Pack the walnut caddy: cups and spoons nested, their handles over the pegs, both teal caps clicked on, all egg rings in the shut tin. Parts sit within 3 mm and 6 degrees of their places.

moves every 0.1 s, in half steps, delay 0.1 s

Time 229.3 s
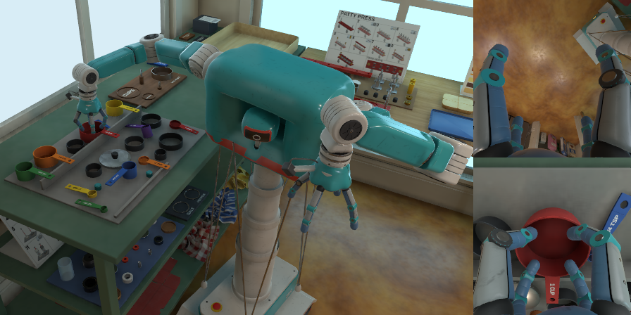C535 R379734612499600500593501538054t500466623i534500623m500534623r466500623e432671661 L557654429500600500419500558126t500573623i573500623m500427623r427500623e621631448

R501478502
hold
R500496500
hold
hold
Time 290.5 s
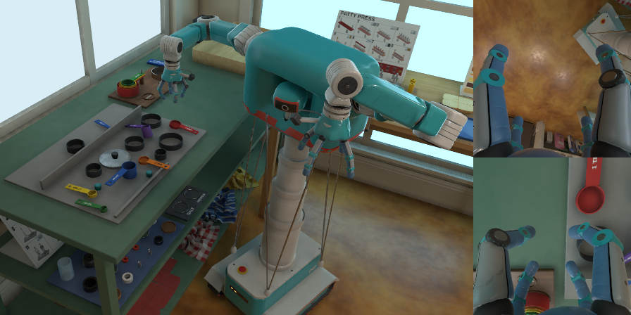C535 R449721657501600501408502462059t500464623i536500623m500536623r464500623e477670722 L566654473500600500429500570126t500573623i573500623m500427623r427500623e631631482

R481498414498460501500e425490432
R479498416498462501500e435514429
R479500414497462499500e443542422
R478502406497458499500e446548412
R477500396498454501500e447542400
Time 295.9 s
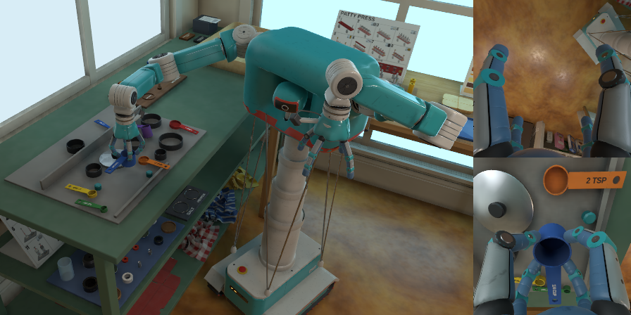C535 R425721560500600500536500407044t500472623i528500623m500529622r471500622e446675629 L565654473500600500429500570126t500573623i573500623m500427623r427500623e631631482

R491474557500542500500
R490488560500554500500
R485494572500558500500e490502568
R482496588500560500500
R483496596500560500500
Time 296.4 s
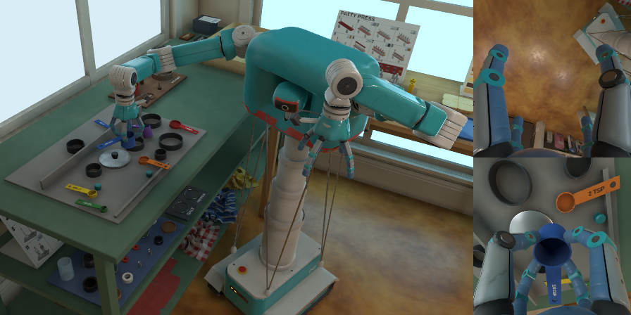C535 R421715576499600500496500400044t500472623i528500623m500529622r471500622e442674645 L565654473500600500429500570126t500573623i573500623m500427623r427500623e631631482

R483498598499560498500
R483498596499560498500
R482498594500558500500
R482498594502558499500
R482496594500560500500
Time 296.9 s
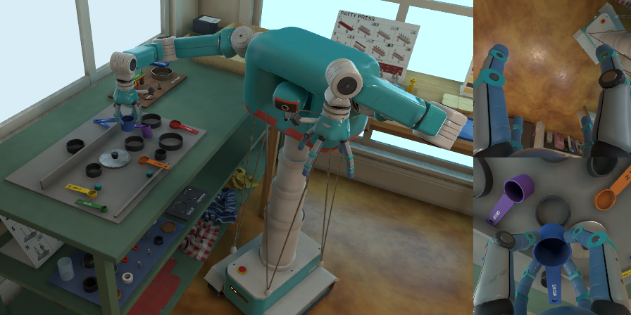C535 R416715602499600500443499418044t500472623i528500623m500529622r471500622e443673669 L565654473500600500429500570126t500573623i573500623m500427623r427500623e631631482

R483496596500560500500
R483498596500558500500
R482498594499558498500
R482498594499558498500
R482498594500560500500e530460562
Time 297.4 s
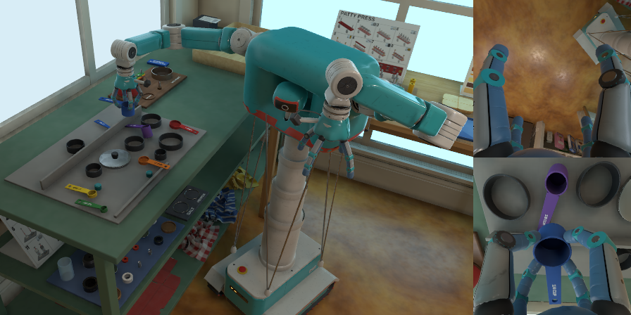C535 R411715628500600500408499461044t500472623i528500623m500529622r471500622e449668690 L565654473500600500429500570126t500573623i573500623m500427623r427500623e631631482

R482496594502560499500e530450555
R482496594500558500500e532450548
R482498594500558500500e533458544
R482498594500560500500e533454538
R482498594500560500500
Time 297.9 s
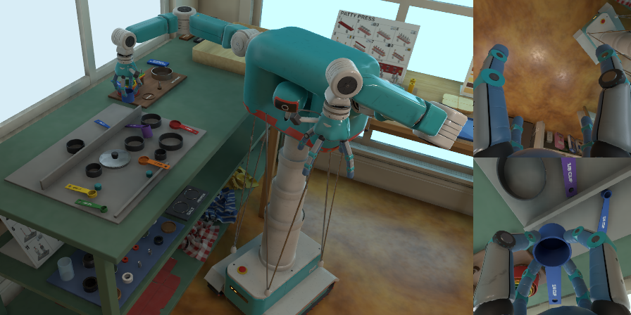C535 R405714654500600500401500517044t500472623i528500623m500529622r471500622e458656705 L565654473500600500429500570126t500573623i573500623m500427623r427500623e632631482

R481496592500558500500
R482496594500558500500
R483498596500558500500
R483498596502558499500
R481500592502558499500
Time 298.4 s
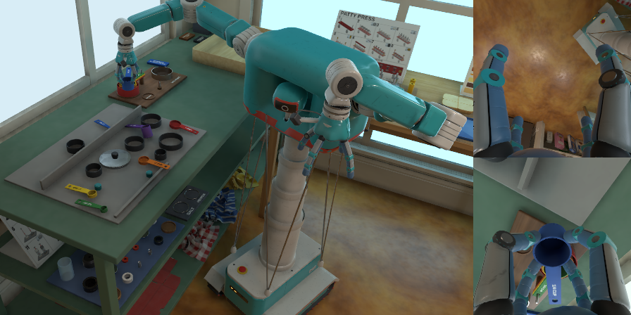C535 R400714680499600499426500567044t500472623i528500623m500529622r471500622e464645711 L566654473500600500429500570126t500573623i573500623m500427623r427500623e631631482

R484500587500554500500
R489498569500542500500
R493498549500530500500
R495498525502516499500
hold
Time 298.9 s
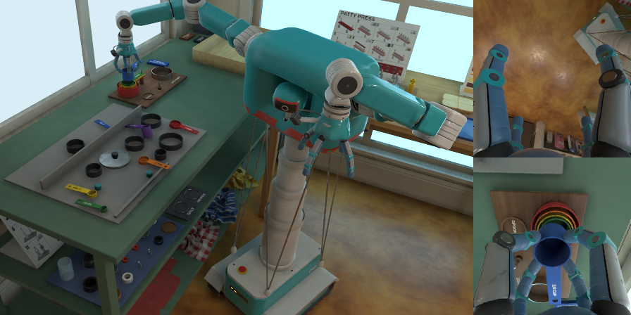C535 R396715701499600499462501593044t500472623i528500623m500529622r471500622e466648713 L566654473500600500429500570126t500573623i573500623m500427623r427500623e631631482

hold
hold
R497506497500502500500
R494516494500506500500
R494520494
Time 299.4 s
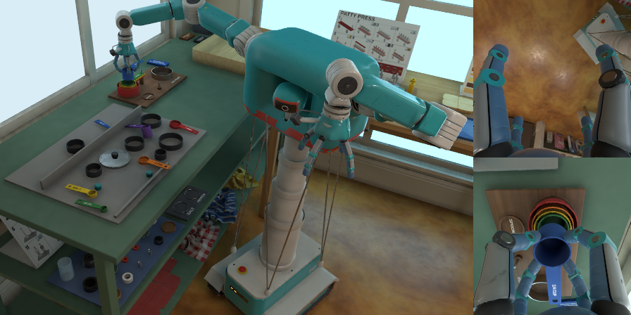C535 R395715701500600500465500594044t500472623i528500623m500529622r471500622e466648713 L566654473500600500429500570126t500573623i573500623m500427623r427500623e631631482

R499520498
R502520499
R500520500
R500518500
R501516502
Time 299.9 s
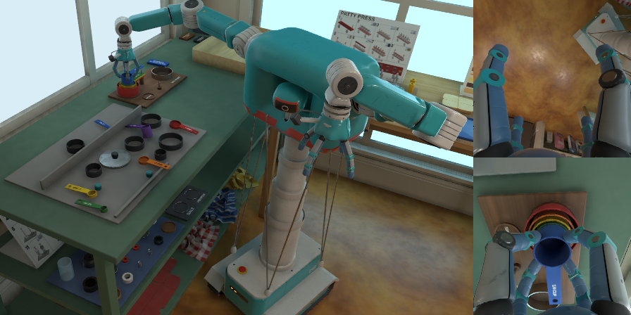C535 R394722700500600500467500594044t500472623i528500623m500529622r471500622e464653712 L566654473500600500429500570126t500573623i573500623m500427623r427500623e631631482

R501508502
hold
hold
R503508501
R503514501
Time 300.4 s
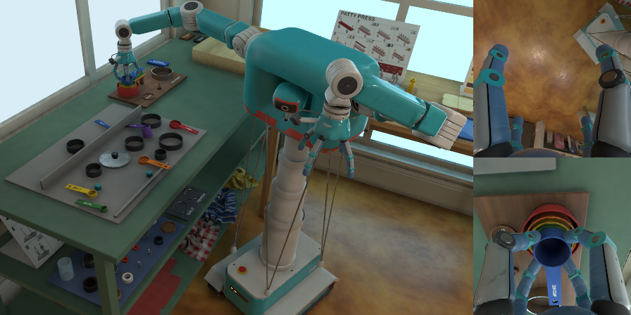C535 R394724701500600500467500594044t500472623i528500623m500529622r471500622e464654712 L566654473500600500429500570126t500573623i573500623m500427623r427500623e631631482

R500510500498502501500
hold
hold
hold
Rt500504499i494500498m500494498r506500498
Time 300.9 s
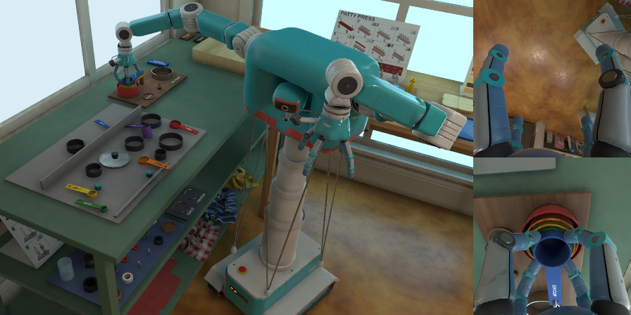C535 R395726701500600500468500595044t500472623i528500623m500529622r471500622e464656712 L566654473500600500429500570126t500573623i573500623m500427623r427500623e631631482

Rt500499500i499500500m500499500r501500500
Rt500498500i501500500m500501500r499500500
Rt500497500i503500500m500502500r498500500
Rt500497500i504500500m500504500r497500500
R501498502m500503500r497500500
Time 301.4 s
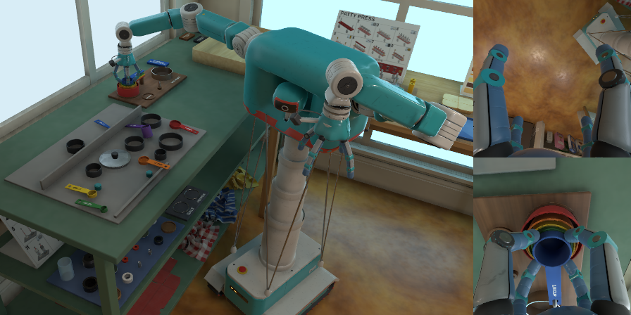C535 R395726701500600500468500595048t500470623i530500623m500531623r469500623e464656712 L566654473500600500429500570126t500573623i573500623m500427623r427500623e631631482

hold
Rt500498500i502500500
hold
Rt500498500r499500500
Ri501500500
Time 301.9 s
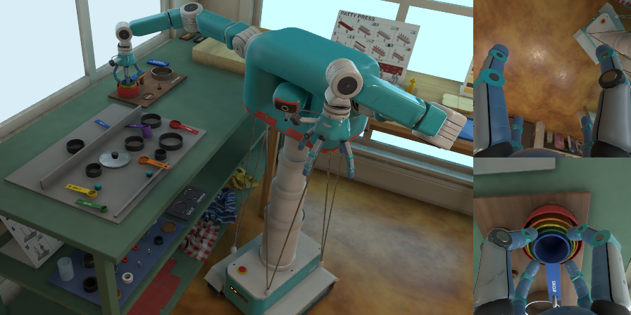C535 R394726701500600499468500595054t500466623i534500623m500534623r466500623e464656712 L566654473500600500429500570126t500573623i573500623m500427623r427500623e631631482

hold
hold
hold
Re501514504
Re506526504
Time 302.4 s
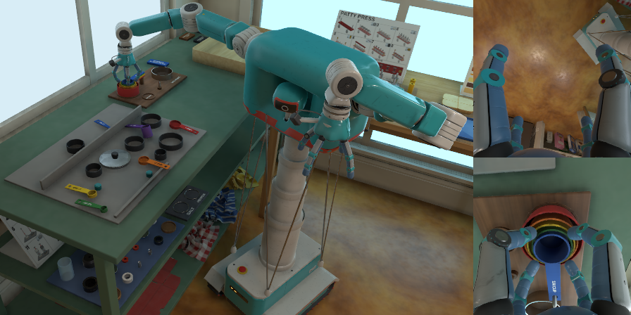C535 R394726701500600500468500595055t500465623i534500623m500534623r466500623e464656712 L566654473500600500429500570126t500573623i573500623m500427623r427500623e631631482

Re506532504
hold
hold
hold
hold
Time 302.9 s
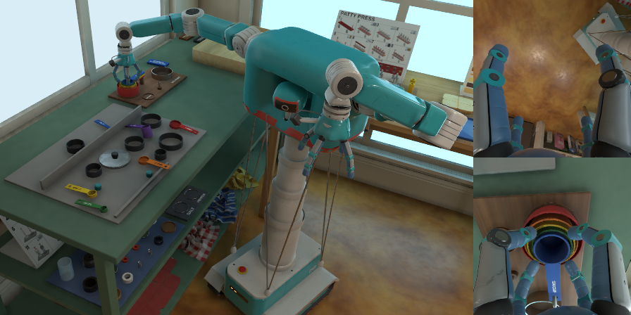C535 R394726701500600499468500595055t500465623i535500623m500534623r465500623e465661713 L566654473500600500429500570126t500573623i573500623m500427623r427500623e631631482

R502480499t500502500i499500500m500499500r501500500
R504464492500498500500t500504499i494500499m500495499r505500499
R510466472498490501500t500503500i497500500m500497500r503500500
R517478448496480501500t500502500i496500500m500497500r504500500
R523488434492464502500t500505499i492500498m500492498r508500498
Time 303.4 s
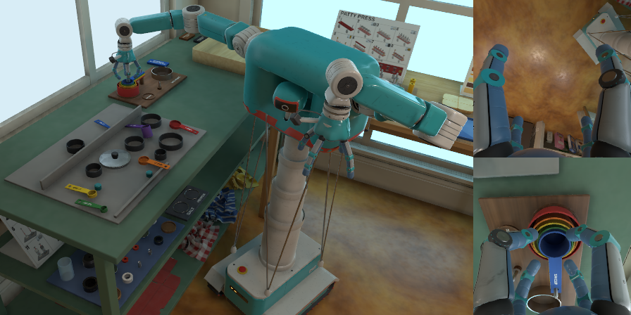C535 R395721698499600499465501593050t500468622i531500623m500531622r468500622e466658714 L566654473500600500429500570126t500573623i573500623m500427623r427500623e631631482

R527492426487452504500t500501500i498500500m500499500r501500500
R530496417486448502500t500504499i494500499m500494499r506500499
R530498410485448500500t500498501i504500501m500503501r497500501
R531498406485448499500m500503501r497500501
R531498406487450498500
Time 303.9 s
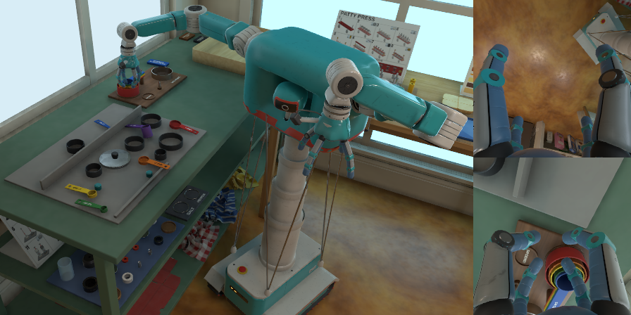C535 R403720676500599488429508570042t500472622i526500622m500527622r473500622e467659715 L566654473500600500429500570126t500573623i573500623m500427623r427500623e631631482

R531498406486450496500
R529496409486450496500
R531496406487448494500
R529498409487448494500
R524500419487448492500
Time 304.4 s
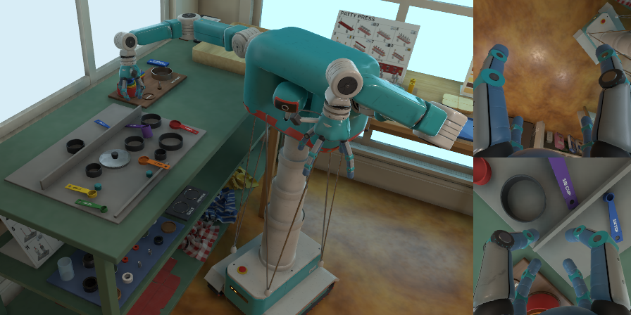C535 R411720650512597479405518527048t500469623i531500623m500530623r470500623e460666707 L566654473500600500429500570126t500573623i573500623m500427623r427500623e632631482

R522502430489448491500
R521506434491458492500
R520514439494472496500
R515522455497486497500
R509526476
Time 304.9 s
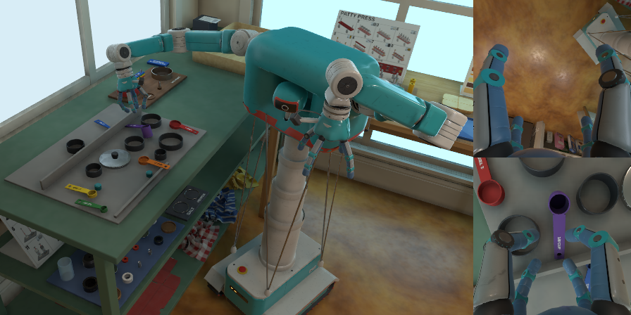C535 R418722629528594479404525485048t500469623i531500623m500530623r470500623e453676693 L566654473500600500429500570126t500573623i573500623m500427623r427500623e632631482

R504518492
hold
hold
hold
R500512500
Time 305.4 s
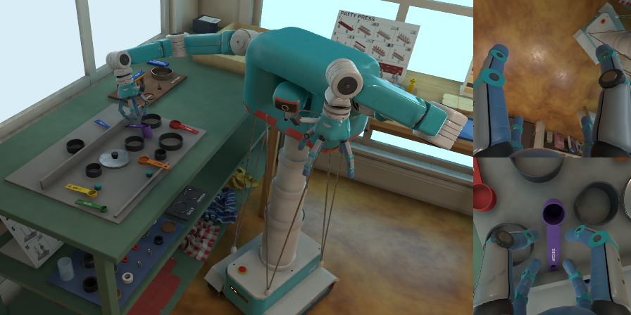C535 R419726626529593479405526483048t500469623i531500623m500530623r470500623e452678691 L566654473500600500429500570126t500573623i573500623m500427623r427500623e631631482

R500528500
R500536500501502502500
R500536500
R503532501
R503526501
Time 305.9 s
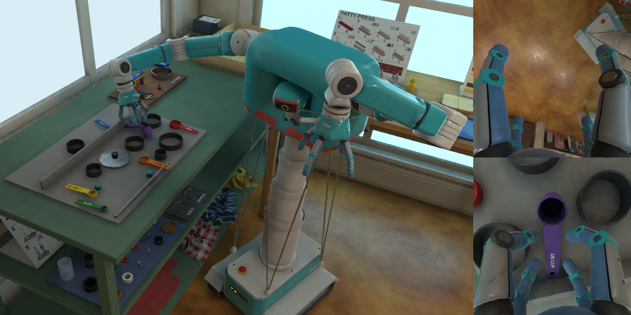C535 R419735626528594479405525484048t500469623i531500623m500530623r470500623e453682690 L566654473500600500429500570126t500573623i573500623m500427623r427500623e631631482

R501514502
hold
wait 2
Rt500505500i496500500m500496500r504500500
hold
R500496500t500505500m500496500r504500500
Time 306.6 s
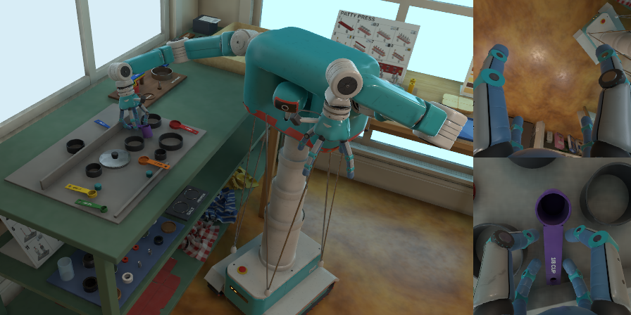C535 R419738626528594479405525484047t500470623i530500623m500530623r470500623e454684690 L566654473500600500429500570126t500573623i573500623m500427623r427500623e631631482

Rt500505500i496500500m500496500r504500500
Rt500505500i496500500m500496500r504500500
Rt500505500i496500500m500496500r504500500
Rt500505500i496500500m500496500r504500500
Rt500499500i501500500m500501500r505500500
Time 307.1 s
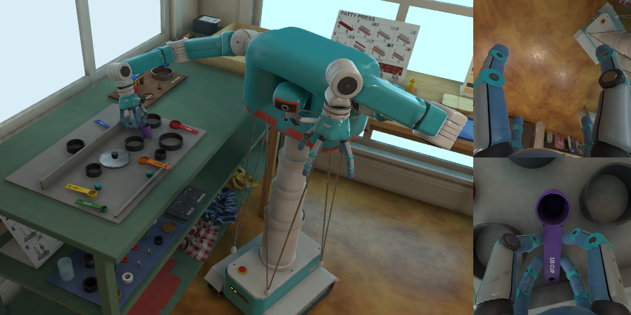C535 R419737626528594479405525484033t500478623i525500623m500524623r476500623e453684690 L566654473500600500429500570126t500573623i573500623m500427623r427500623e631631482

Rt500501500i499500500m500499500r501500500
Rt500505498i494500498m500494498r505500498
Rt500510496i488500496m500488496r509500496
Rt500511495i485500494m500485494r513500494
R501488502
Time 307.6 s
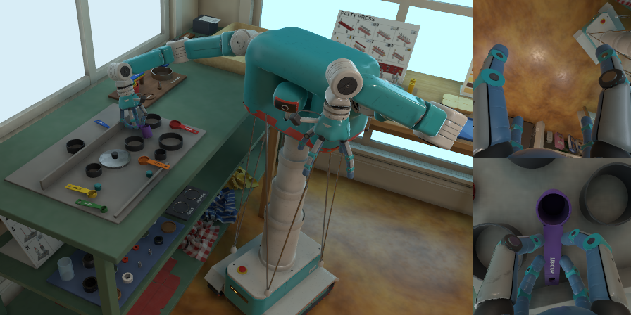C535 R419737626528594479405525484029t500480623i523500623m500523623r479500623e453684690 L566654473500600500429500570126t500573623i573500623m500427623r427500623e631631482

R503470501m500488495
R501444502i488500495r511500496
R499420504
R497410518
R494416540500504500500
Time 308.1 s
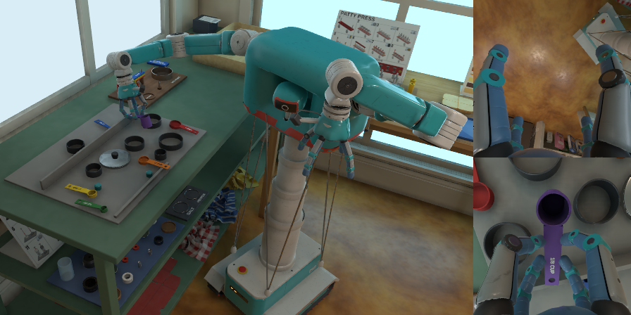C535 R418724627528594479404525484028t500480623i522500622m500522623r479500622e452679691 L565654473500600500429500570126t500573623i573500623m500427623r427500623e631631482

R491438562503520503500
R488464575508540506500
R487484584511548507500
R482492594511548509500
R481496598511544507500
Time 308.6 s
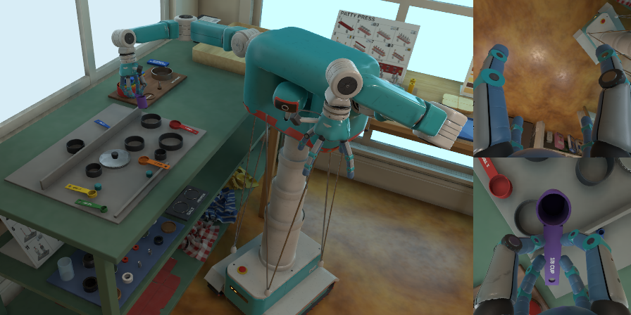C535 R415713646516596478403520514028t500480623i522500622m500522623r479500622e458665705 L566654473500600500429500570126t500573623i573500623m500427623r427500623e631631482

R480498601511544507500
R480500601512546505500
R481498603514546504500
R480498601513544502500
R480498601513544502500
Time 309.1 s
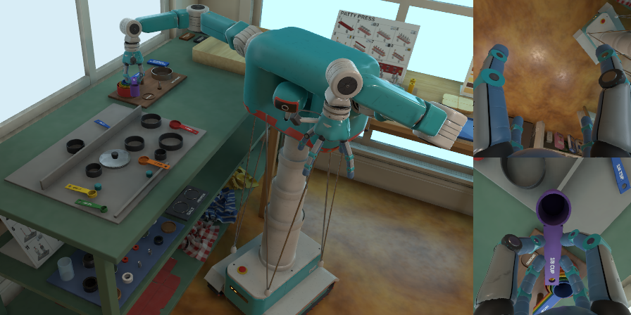C535 R408713673503599485417511555028t500480623i522500622m500522623r479500622e469658717 L566654473500600500429500570126t500573623i573500623m500427623r427500623e631631482

R480498601513544502500
R481500598513544500500
R481500598512544498500
R480498595512542498500
R482496581512536498500
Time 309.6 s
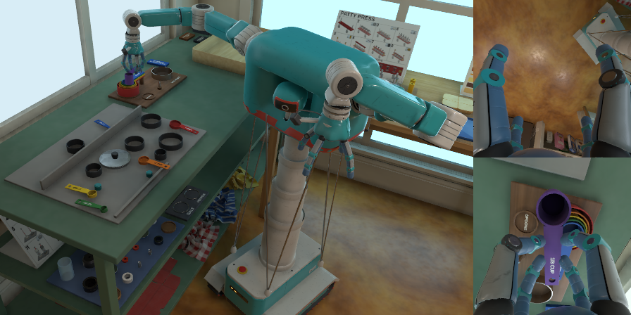C535 R403713701499600496447503585028t500480623i522500622m500522623r479500622e474658721 L566654473500600500429500570126t500573623i573500623m500427623r427500623e631631482

R486498561510528497500
R491498538506518498500
Rt500508497m501488495
R501498504m501488495
Rm501488495
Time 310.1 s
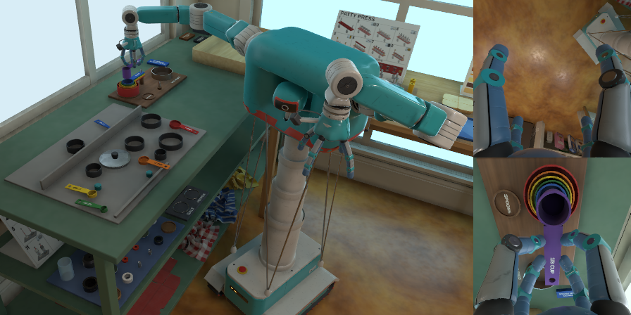C535 R400713713500600501464499593028t500480623i522500622m500522623r479500622e472657719 L566654473500600500429500570126t500573623i573500623m500427623r427500623e631631482

Rm501488495
Rm501488495
Rm502488495
R500498500m502488495
Rm502488495
Rm502488495
Rm502488495
Rm502488495
R500500500m502488495
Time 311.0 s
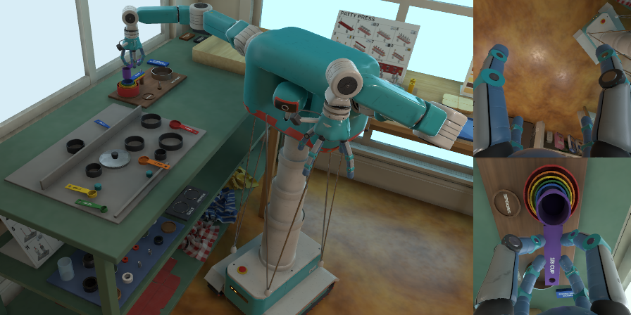C535 R400713713500600501464499593028t500480623i522500622m500522622r479500622e472657719 L566654473500600500429500570126t500573623i573500623m500427623r427500623e631631482

R500510500498498501500m502488495
R503520501496496501500m502488495
R503526501m502488495
R502524499i488499495m502488495e500508500
R500522500498500501500i488499495m502488495e497506499
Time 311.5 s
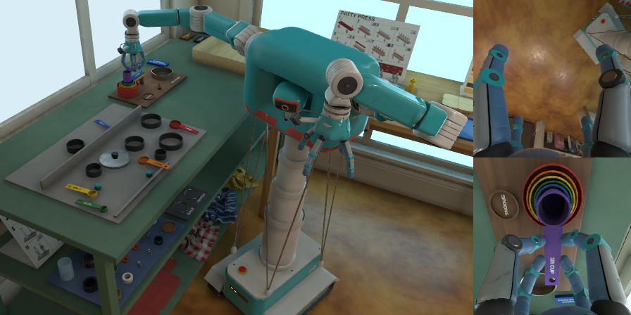C535 R400718713500600500462500592028t500480623i522500622m500522622r479500622e472659720 L566654473500600500429500570126t500573623i573500623m500427623r427500623e631631482

R501520502i488499495m502488495
R501520502i488499495m502488495r511499495
R500518500i488499495m502488495r511499495
Ri488499495m502488495r510499495
R503502501i488499495m502488495r510499496
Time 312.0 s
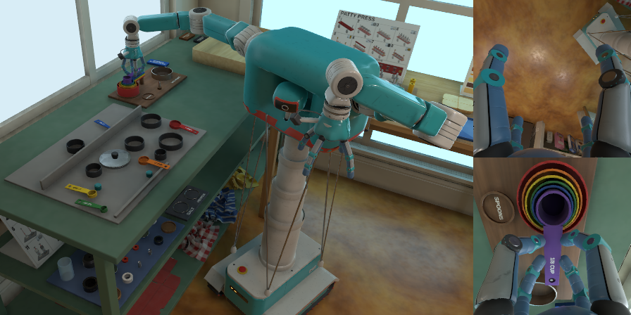C535 R400724713500600499462501592028t500480623i522500622m500522622r479500622e472661719 L566654473500600500429500570126t500573623i573500623m500427623r427500623e631631482

Ri488499495m502488495r510499496
Ri488499495m502488495r510499496
R500498500t500509496i488499495m502488495r510499496
R500504500i488499495m502488495r510499496
R501510502502500499500i488499495m502488495r510499496
Ri487499495m502488495r510499496
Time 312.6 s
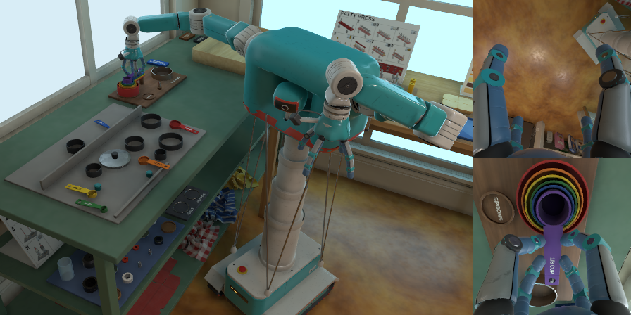C535 R400725713499600499462501592028t500480623i522500622m500522622r479500622e472662719 L566654473500600500429500570126t500573623i573500623m500427623r427500623e631631482

Ri487499495m502488495r510499496
Ri487499495m502488495r510499496
Ri488499495m502488495r510499496
Rt500506497i491499496m502491496r508499497
Rt500502499i497500499m501497499r503500499
Rt500499500i501500500m500501500r499500500
Rt500498500i502500500m500502500r498500500
Rt500497500i503500500m500503500r497500500
Rt500496500i504500500m500504500r496500500
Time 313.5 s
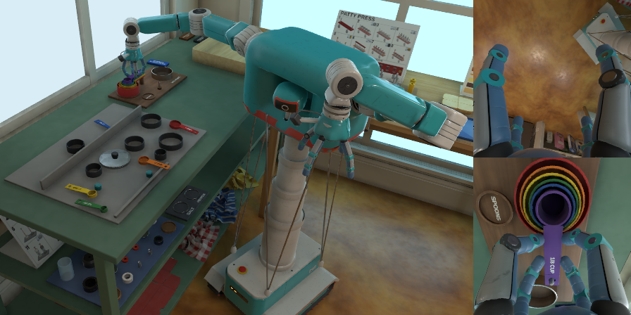C535 R400726713500600500462500592033t500478623i525500623m500524623r477500623e472662719 L566654473500600500429500570126t500573623i573500623m500427623r427500623e631631482

Rt500492500i507500500m500507500r492500500
Ri505500500
Rt500496500i502500500m500503500r496500500
hold
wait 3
Re502524499
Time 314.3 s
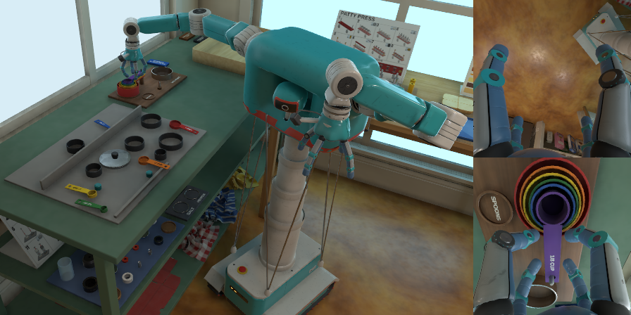C535 R400726713500600500462500592047t500470623i530500623m500530623r470500623e472662719 L566654473500600500429500570126t500573623i573500623m500427623r427500623e631631482

Re501542497
Re501542496
hold
hold
hold
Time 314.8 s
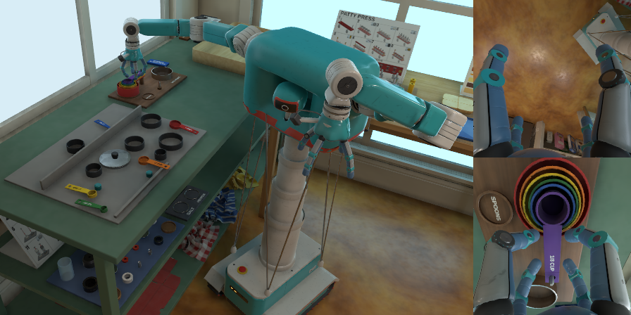C535 R400726713500600500462500592047t500470623i530500623m500530623r470500623e472670719 L566654473500600500429500570126t500573623i573500623m500427623r427500623e631631482

R503480497t500499500i501500500
R506464492500498500500
R518466477500488500500
R526478464500476500500
R523490467499460498500
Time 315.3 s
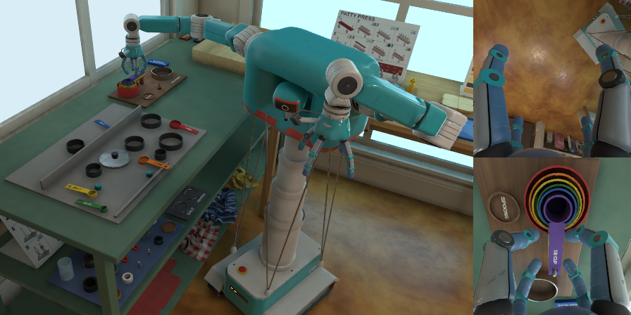C535 R402720710500600500458500591048t500469623i531500623m500530623r470500623e474667720 L566654473500600500429500570126t500573623i573500623m500427623r427500623e631631482

R517496476499446498500
R516498478498440501500
R517496476498440501500
R520496470499440498500
R524498465499440498500
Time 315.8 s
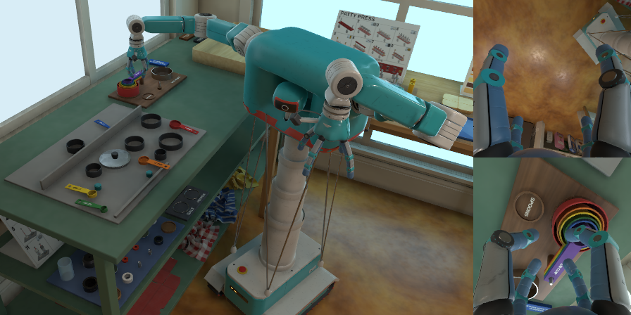C535 R407719702500600499421500561048t500469623i531500623m500530623r470500623e477667722 L566654473500600500429500570126t500573623i573500623m500427623r427500623e631631482

R526498462497440499500
R528498462497440499500e508496506
R528498462499440498500e506492504
R525498460500440500500e503492503
R525498460498440501500
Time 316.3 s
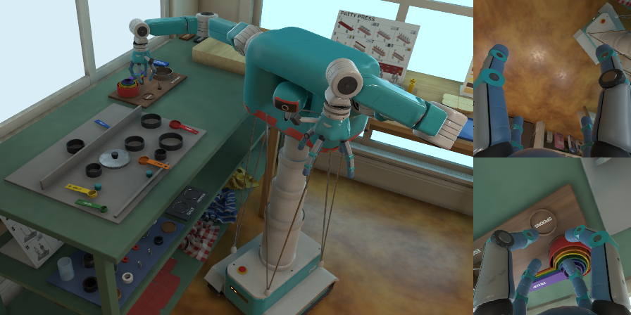C535 R414719692502600499400502507048t500469623i531500623m500530623r470500623e478666724 L566654473500600500429500570126t500573623i573500623m500427623r427500623e631631482

R526498462497440499500
R528496462499440498500
R527496460499442498500
R525498460499442498500
R526498462499440498500
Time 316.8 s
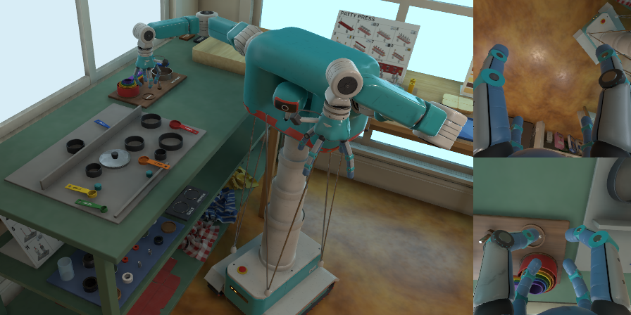C535 R421719681503600500412503452048t500469623i531500623m500530623r470500623e478665724 L566654473500600500429500570126t500573623i573500623m500427623r427500623e631631482

R526498462499440498500
R528498462499440498500
R527498460499440498500
R527498460499440498500
R526498462499440498500
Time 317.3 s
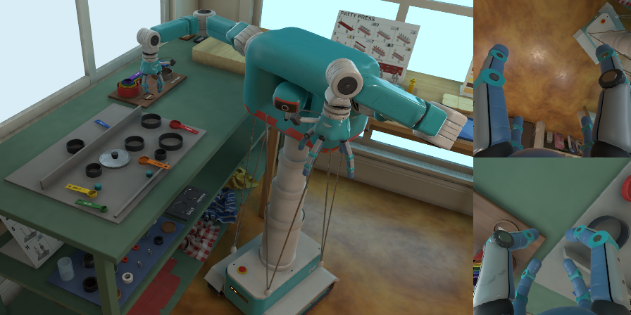C535 R428719670504600502453504412048t500469623i531500623m500530623r470500623e476664722 L566654473500600500429500570126t500573623i573500623m500427623r427500623e631631482

R526498462499440498500e484482488
R528498462500442500500e484478488
R528498462500442500500
R528498462499440498500
R525496460499440498500
